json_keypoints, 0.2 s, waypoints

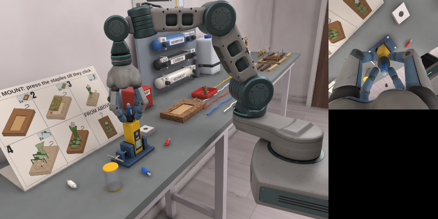R 545 170 1013, 0 0 -100, -100 6 0, 44, tips 0 -31 158, 31 0 157, 0 31 157, -31 0 157. Base. Camera 106 763 1307, 43 -82 -37, -90 -44 -7
{"arm": {"points": [545.8, 170.5, 1133.4, 577.2, 168.3, 1013.3, 513.7, 171.8, 1013.5], "thumb": [0.0, -31.4, 157.6], "index": [31.3, 0.0, 157.0], "middle": [0.0, 31.2, 157.1], "ring": [-31.4, 0.0, 157.3]}, "base": [0.0, 0.0, 0.000]}

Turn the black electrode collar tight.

{"arm": {"points": [545.6, 169.6, 1133.3, 572.8, 168.2, 1013.2, 517.6, 170.1, 1013.4], "thumb": [0.0, -26.4, 157.6], "index": [27.3, 0.0, 157.0], "middle": [0.0, 27.2, 157.1], "ring": [-26.4, 0.0, 157.4]}}
